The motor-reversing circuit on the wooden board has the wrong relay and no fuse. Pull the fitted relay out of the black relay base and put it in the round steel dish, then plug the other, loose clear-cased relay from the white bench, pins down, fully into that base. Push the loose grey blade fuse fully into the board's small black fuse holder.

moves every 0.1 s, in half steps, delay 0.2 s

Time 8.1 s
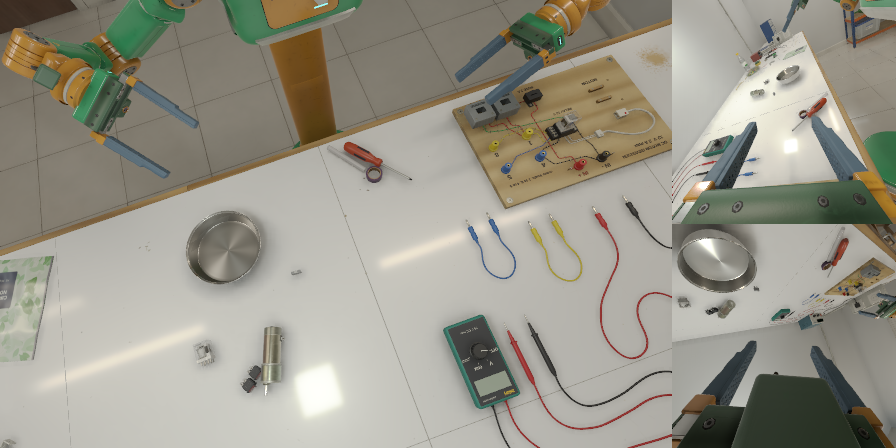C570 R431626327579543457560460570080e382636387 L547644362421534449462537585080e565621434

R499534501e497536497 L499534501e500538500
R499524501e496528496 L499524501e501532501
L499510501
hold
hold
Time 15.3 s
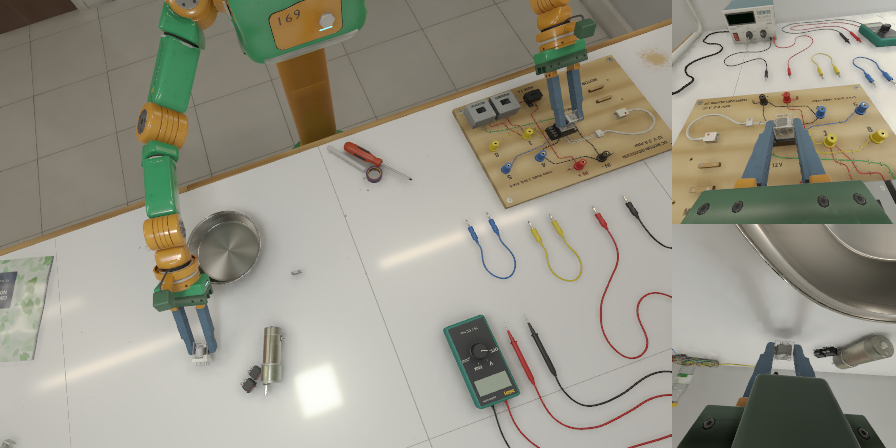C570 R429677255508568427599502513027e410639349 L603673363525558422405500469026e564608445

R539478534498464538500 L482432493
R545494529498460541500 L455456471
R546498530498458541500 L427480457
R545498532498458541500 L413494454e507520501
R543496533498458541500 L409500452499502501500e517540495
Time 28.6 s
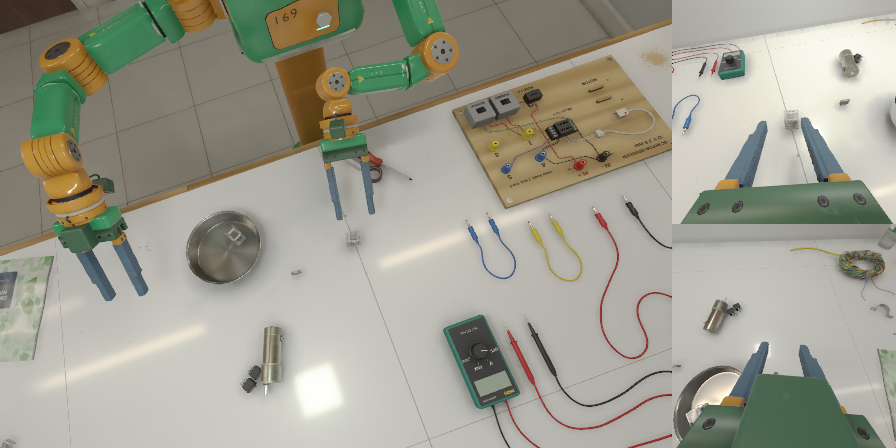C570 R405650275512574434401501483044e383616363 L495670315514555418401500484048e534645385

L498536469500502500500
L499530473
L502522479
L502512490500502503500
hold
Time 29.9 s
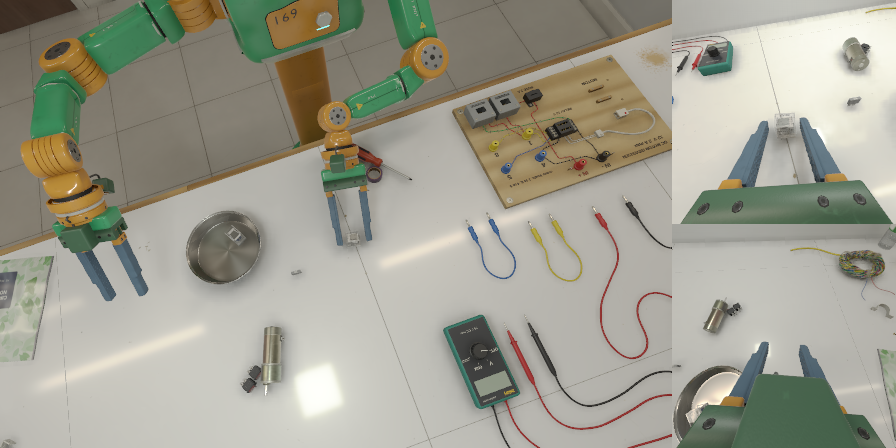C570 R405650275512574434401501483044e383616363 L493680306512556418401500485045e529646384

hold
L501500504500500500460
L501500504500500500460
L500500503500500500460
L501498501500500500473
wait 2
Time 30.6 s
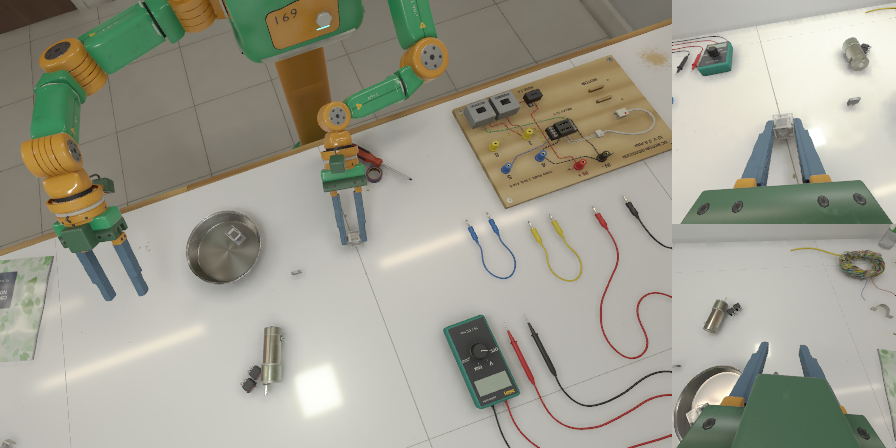C570 R406650275512574434401501483044e383616363 L493680306512556418401500485027e529646384

hold
hold
L500478508
L503454517
L517436528
L538432539499498499500
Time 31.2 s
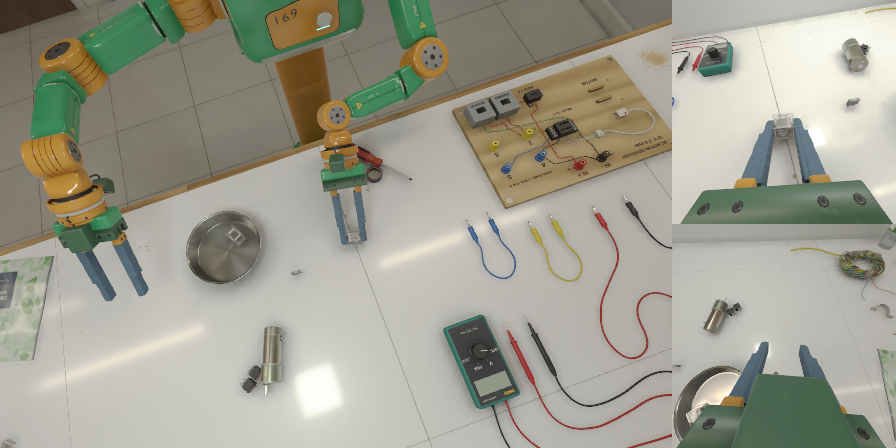C570 R406650275512574434401501483044e383616363 L493678306512557418401500485026e530646383

L565448546499496499500
L587470549499494499500
L597484551500494500500
L600490551501494499500
L603492551501494499500
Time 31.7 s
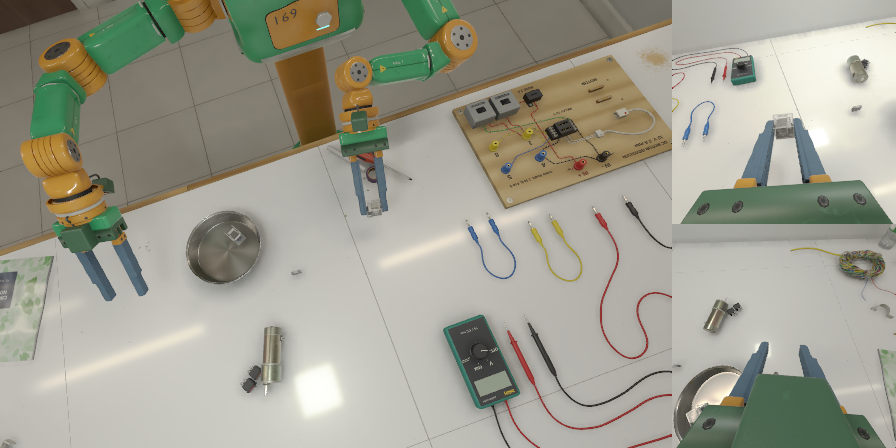C570 R406650275512574434401501483044e383616363 L506664316513556418401500484026e543641388

L601492552501492499500
L601492552
L600492551500494500500
L600494551500492500500
L601494552
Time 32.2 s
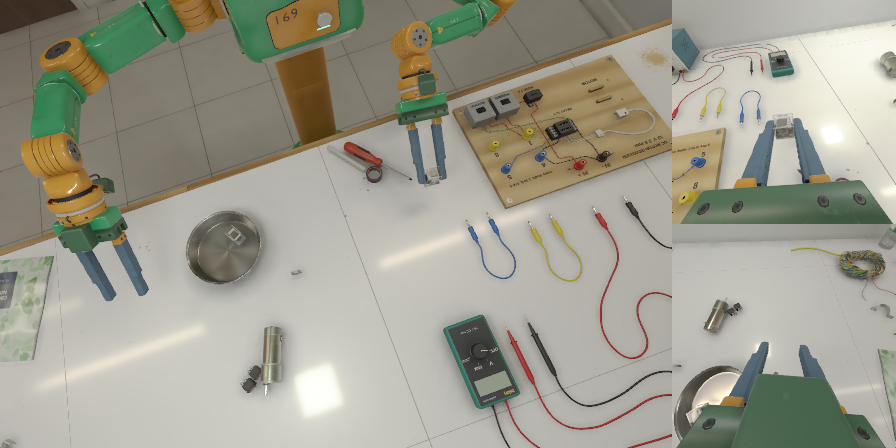C570 R406650275512574434401501483044e383616363 L533661329516556419402500480026e562635411

L601496552499494499500
L600498551499494499500
L601498549501494499500
L598498549500494500500
L597498551500494500500
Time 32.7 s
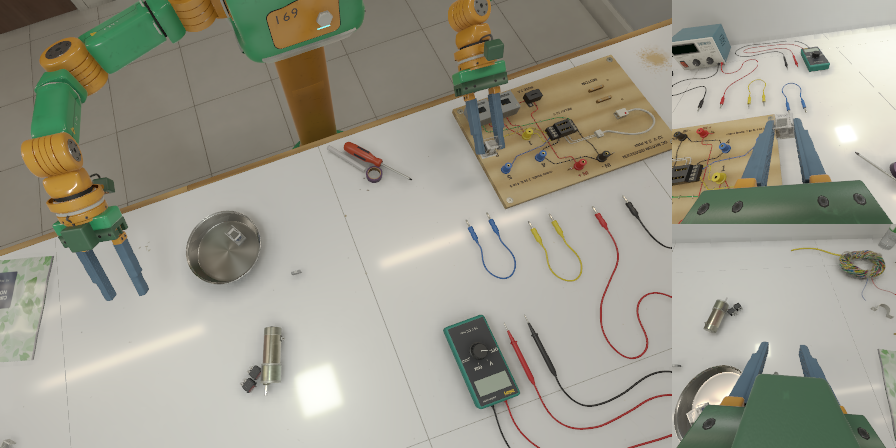C570 R406649275512574434401501483044e383616363 L560660343520556419403500476026e566619439

L594496548499494499500
L572494536
L545496523501496499500
L535496516
L534496517500498500500e497482497
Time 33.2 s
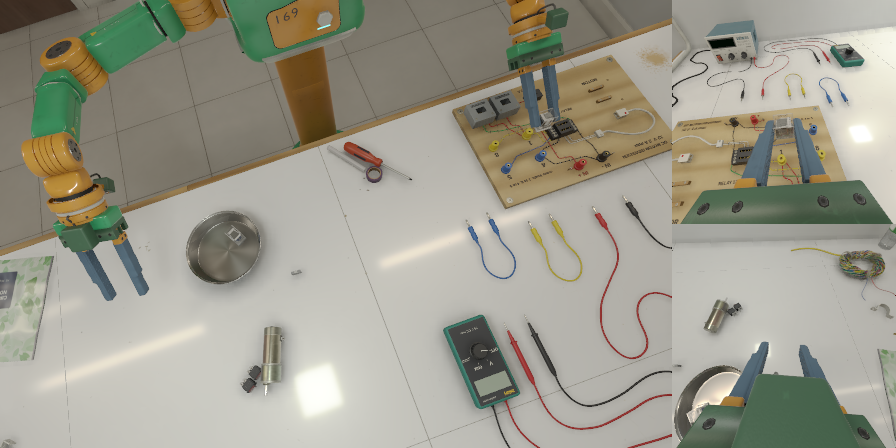C570 R406649275512574434401500483044e383616363 L585660355523555420404500472026e562607450

L534496520e495466486
L541502519499498499500e496444459
L554518520497496497500e505460445
L546536522e513498459
L532544516500498500500e516530487
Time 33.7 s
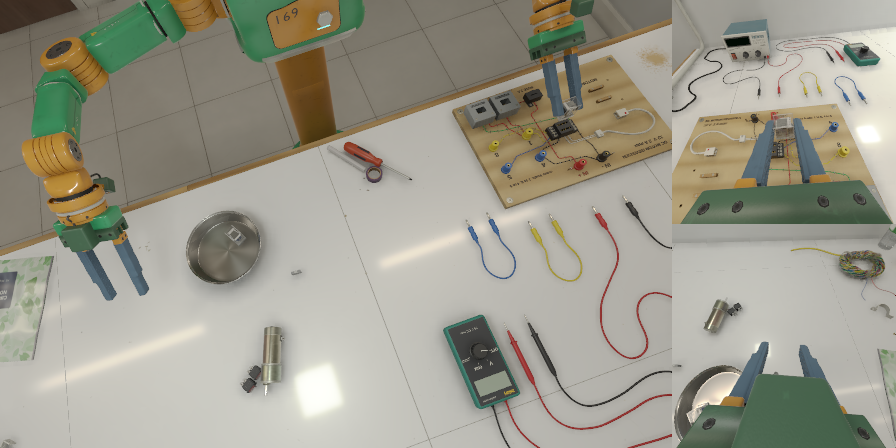C570 R406649275511574434401500483044e383616363 L596660360526555421405500469026e560597445

L513540510
L501520504
hold
hold
hold
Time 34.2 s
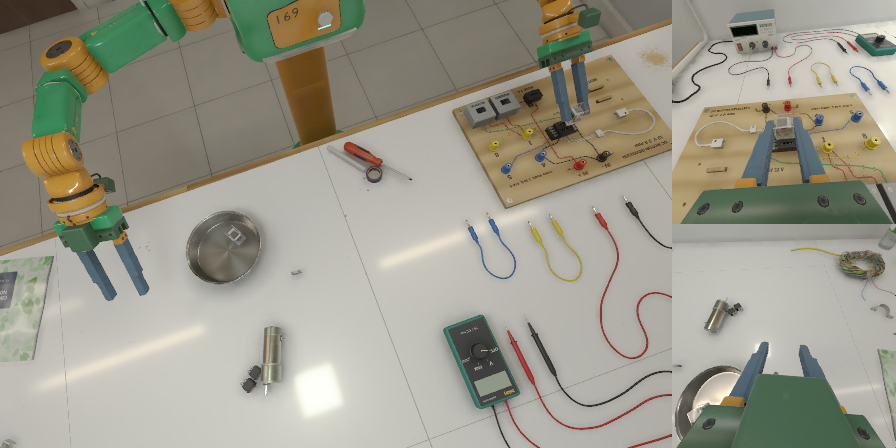C570 R406649275511574434401500483044e383616363 L603669363527555421405500468026e563601441

hold
L499512504
L497520506
L499514504
hold
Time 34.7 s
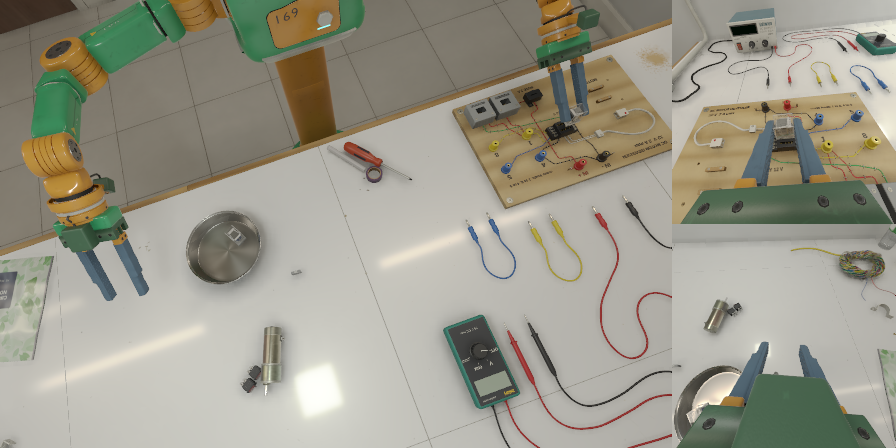C570 R406649275511574434401500483044e383616363 L603670363527555421405500468026e564602441

hold
hold
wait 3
L497500503
hold
hold
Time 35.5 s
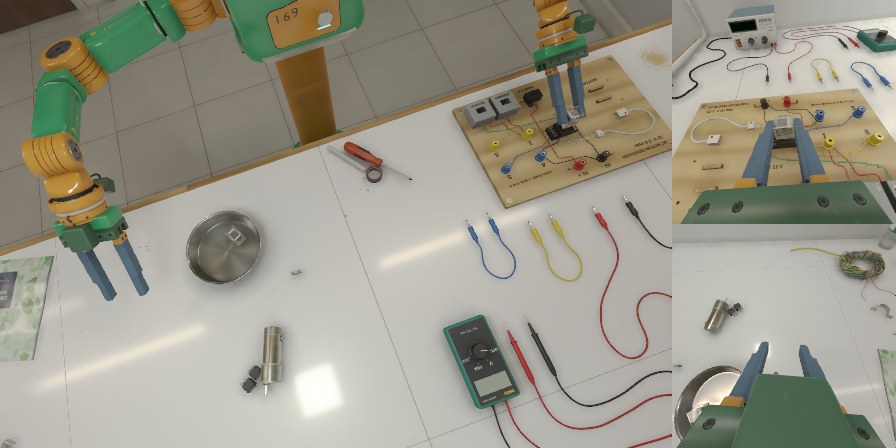C570 R406649275511574434401500483044e383616363 L603672363527555421405500468026e564604441

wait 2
L499504501
L499506501
L500506503
L500506503
L499500501500500500500
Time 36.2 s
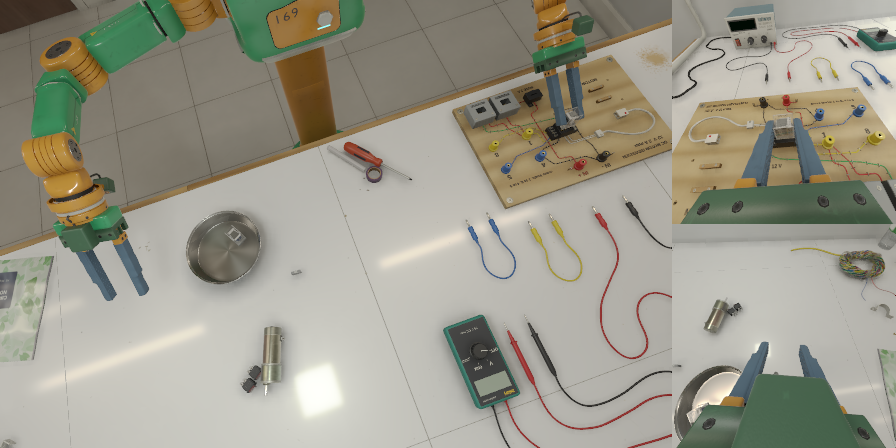C570 R406649275511574434401500483044e383616363 L602673363527555421405500468026e564604442

hold
hold
hold
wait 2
L496498501
L496500499
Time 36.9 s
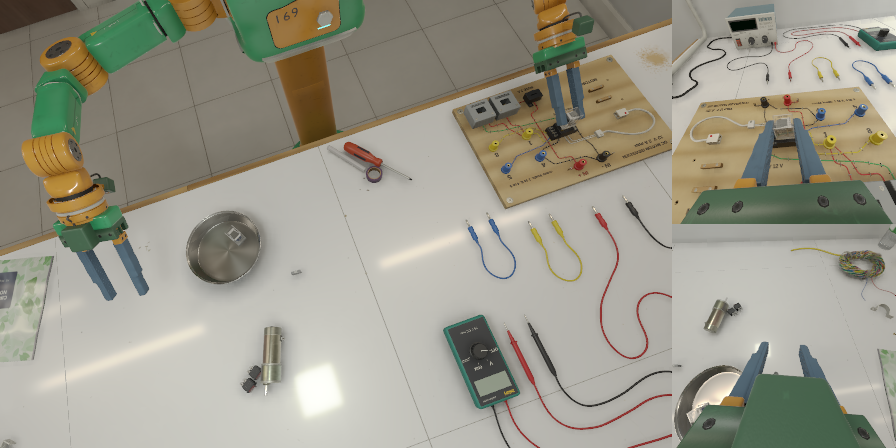C570 R406649275511574434401500483044e383616363 L603673363527555421405501468027e564605442

hold
L497504500
L497506500
L497510500
hold
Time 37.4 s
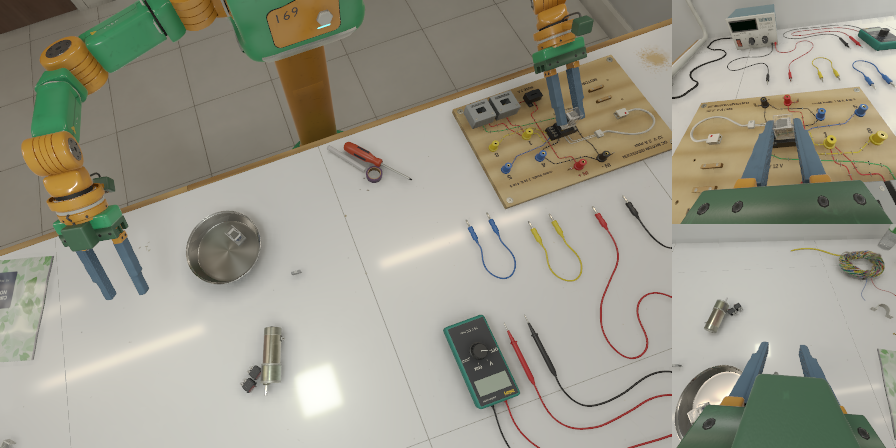C570 R406649275511574434401500483044e383616363 L603673363527555421405501468027e564605442

hold
hold
L497504500
L497500500
hold
hold
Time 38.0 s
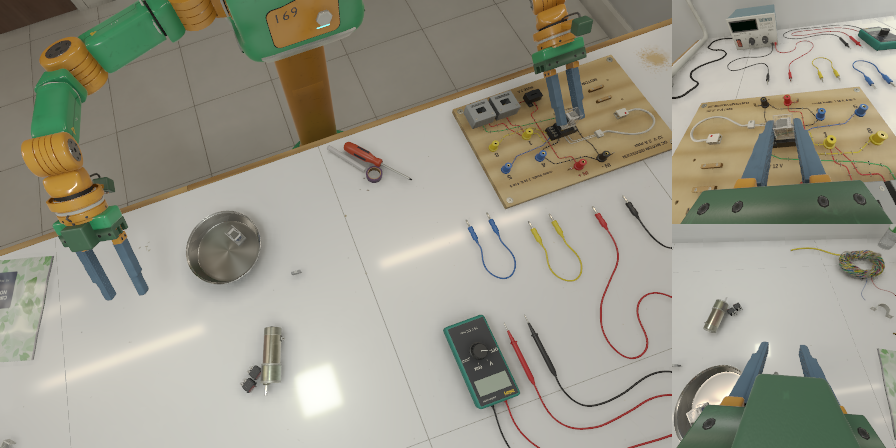C570 R406650275511574434401500483044e383616363 L603673363527555421405501468026e564606442

hold
hold
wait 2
L499500499
hold
L500502500
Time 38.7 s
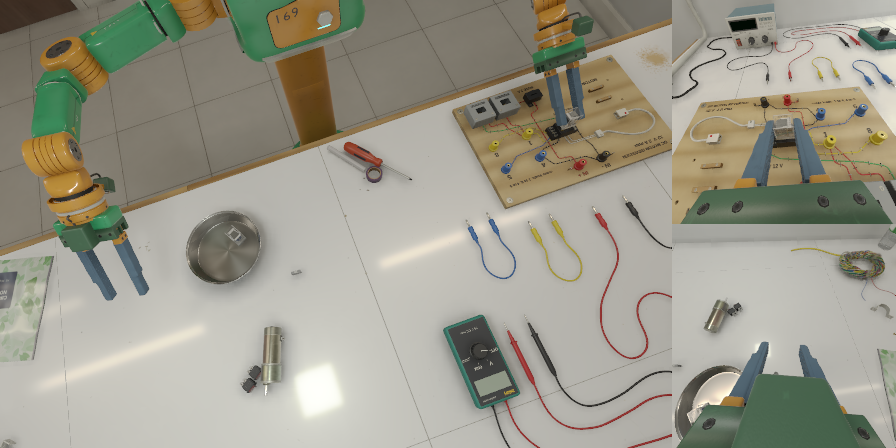C570 R406649275511574434401500483044e383616363 L603673363527555421405501468026e564605442

L500506500
L500508500
hold
hold
L500504500
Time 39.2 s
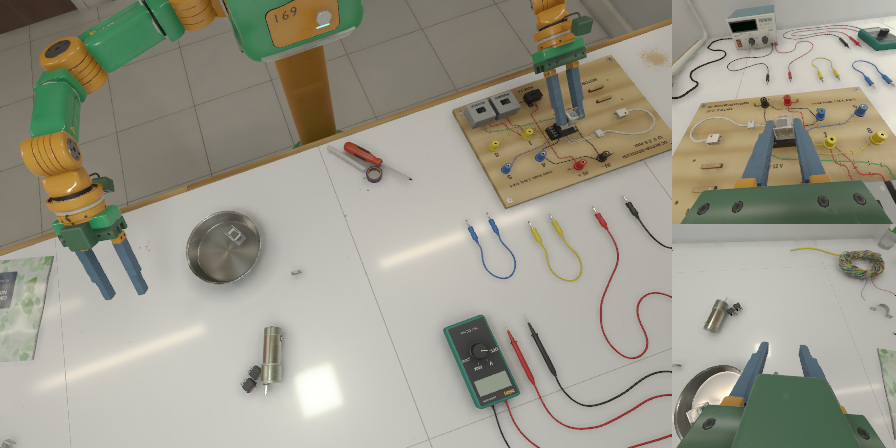C570 R405649275512574434401501483044e383616363 L603673363527555421405501468026e564606442

L500502500
L499500499
hold
hold
hold
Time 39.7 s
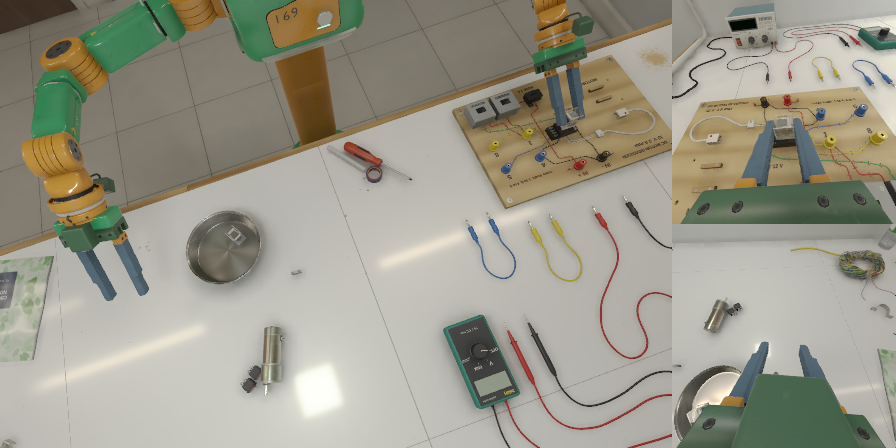C570 R406649275511574434401500483044e383616363 L603673363527555421405501468026e564605442

hold
L499498499
L499496499
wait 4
L499496501
L500494500
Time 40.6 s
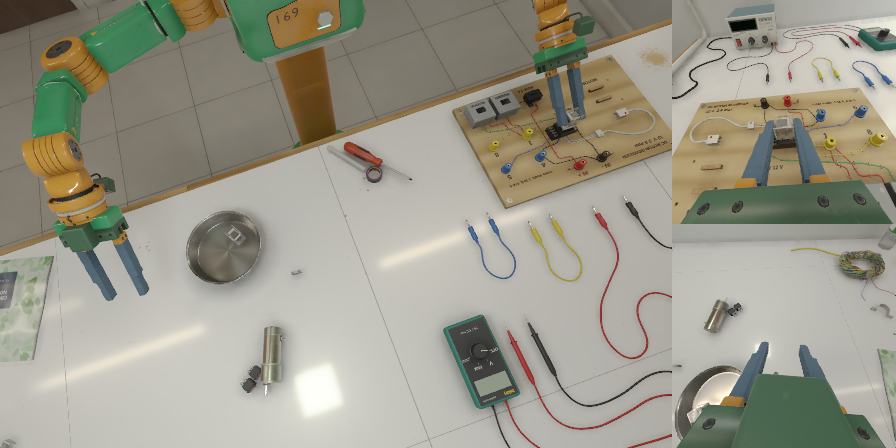C570 R406649275511574434401500483044e383616363 L603673363527555421405501468026e564605442

hold
hold
hold
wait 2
L497500506
L500500508
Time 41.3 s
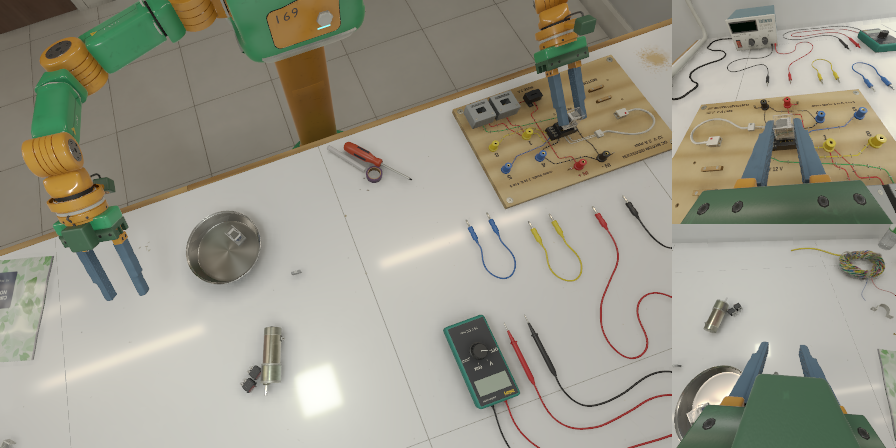C570 R406649275511574434401500483044e383616363 L603672363527555421405500468026e564604441

L500500506
L499504504
L497506503
L499506501
L499500501
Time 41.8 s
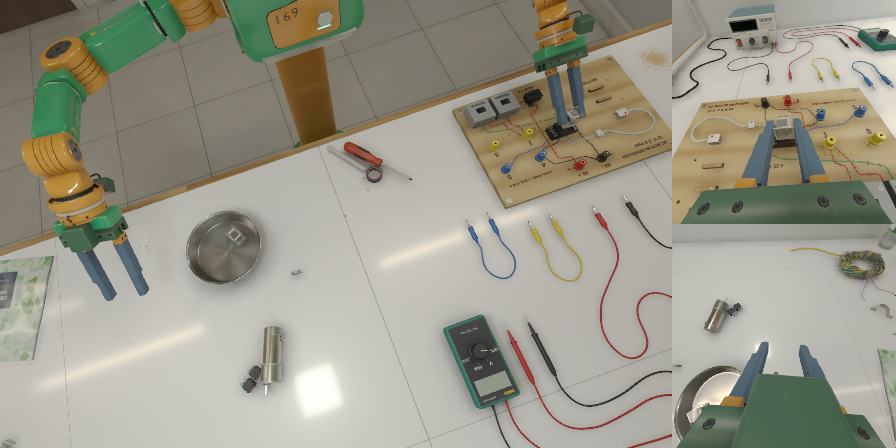C570 R406649275511574434401500483044e383616363 L603673364527555421405500468026e564604442

hold
hold
hold
hold
hold
L501504501
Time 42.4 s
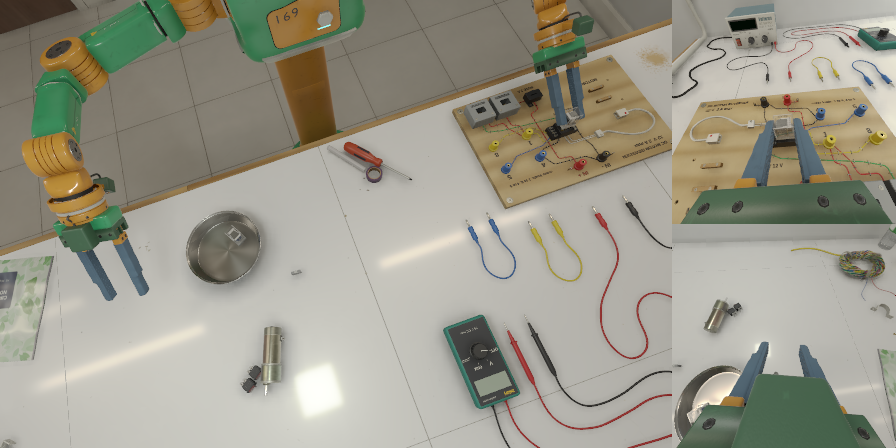C570 R406649275511574434401500483044e383616363 L603673364527555421405500468026e564605442

L501510501
L501514501
L501522501
L504528501503500503500
L504532501
L504534501
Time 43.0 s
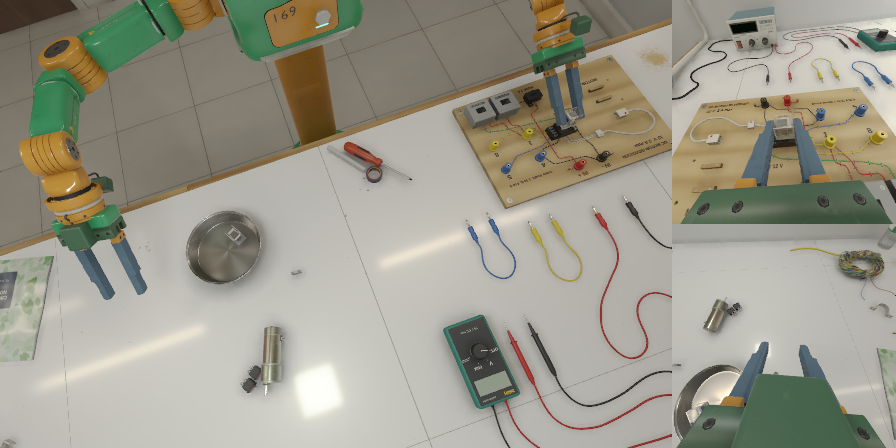C570 R405649276512574434401501483044e384616363 L603673364528553420405501468026e565607442

hold
hold
L506538500
L506540500
L506544500
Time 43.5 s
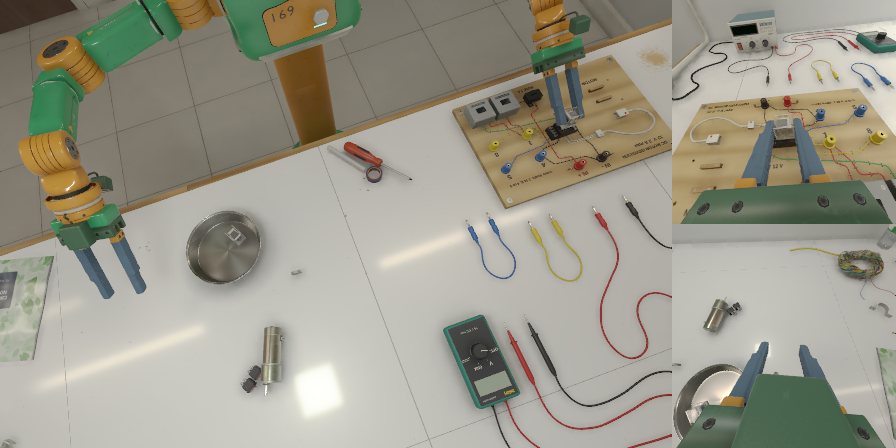C570 R405649276512574434401501483044e384616363 L603673364528552419405501468026e565608442

L506546500
L511508494501500501500
hold
hold
R497500503 L503502503
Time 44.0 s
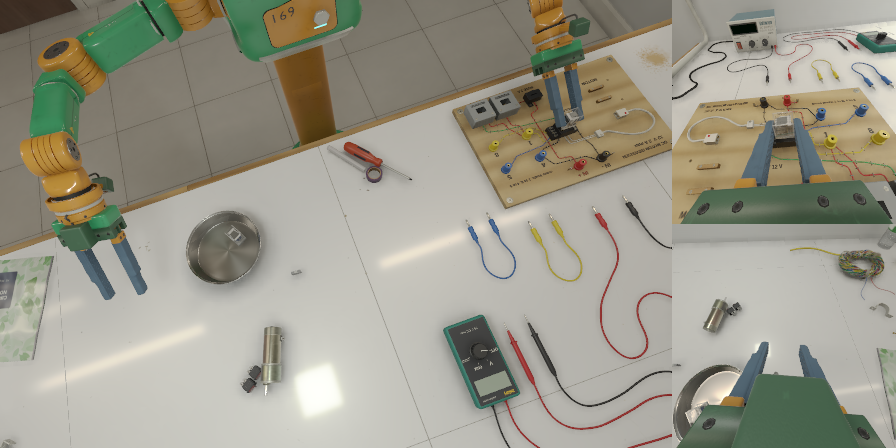C570 R405650275512574434401501483044e384616363 L603674363527552419405500468026e565609442

R496500504
L499502504500500500500
hold
R501500501 L500500503
hold
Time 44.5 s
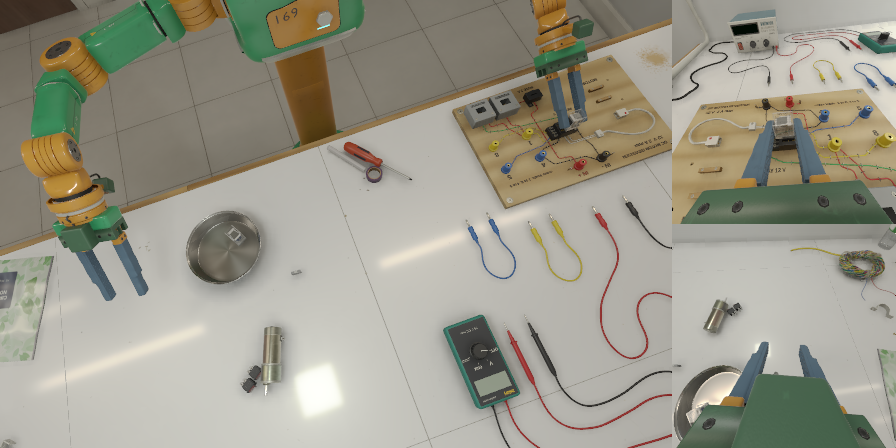C570 R406649275511574434401500483044e383616363 L604674362527552419405500468026e565609442

L499498501
hold
hold
hold
L499496501
L499494501
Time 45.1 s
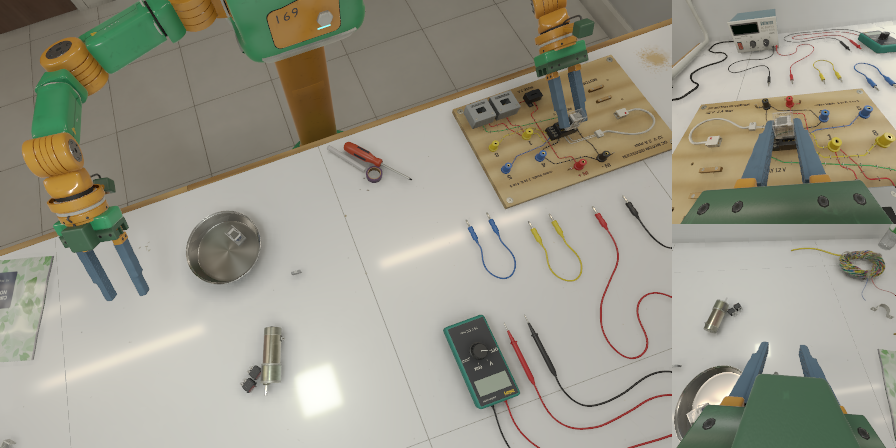C570 R406649275511574434401500483044e383616363 L604674363527552419405500468026e565608442

L493494504
L489498506
L490500504
hold
hold
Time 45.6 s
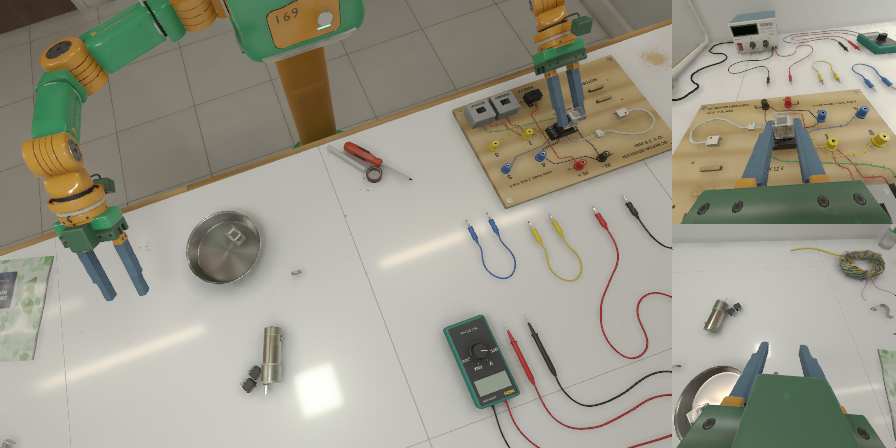C570 R406650275511574434401500483044e383616363 L603673363527552419405500468026e564607443

hold
L497502503
L494504503
hold
hold
hold
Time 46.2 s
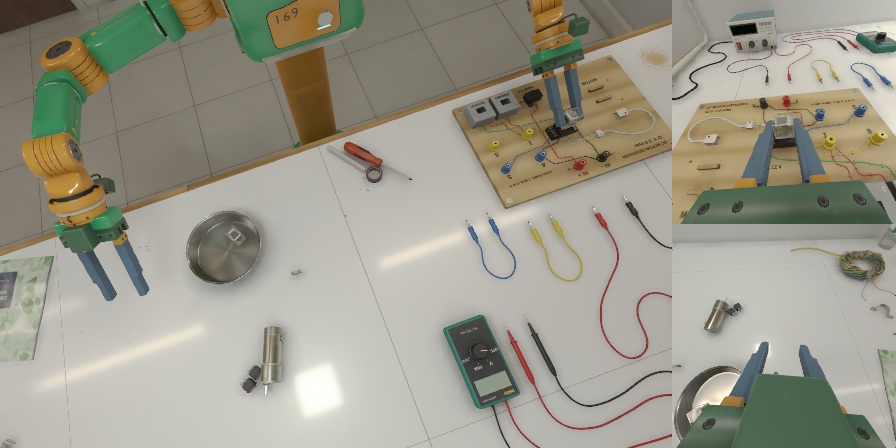C570 R406650275511574434401500483044e383616363 L602674363527552419405500468026e564607443

L499502501
L500502500
L501502501
L500504503
L496506501
L497498500
